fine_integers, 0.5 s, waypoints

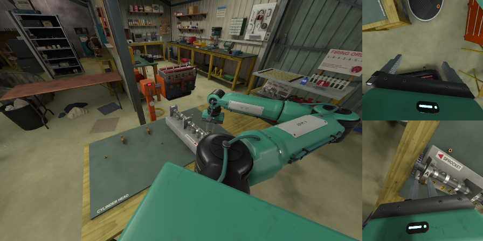R 148 -628 180, 0 0 -100, 99 15 0, 22. L 378 297 573, -1 0 -100, -57 82 0, 110. Base. Head -66 38. Camera 87 -79 666, 32 -71 -62, -91 -41 0
14829,-62786,18045,-20502,-23779,24,2243,37761,29658,57334,9283,-29944,-49,11000,0,0,0,-11437,6684

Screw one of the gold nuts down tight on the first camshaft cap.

14828,-62772,18005,-11013,-29403,29,43,37754,29658,57345,9284,-29945,-48,11000,-16,-12,0,-11421,6681
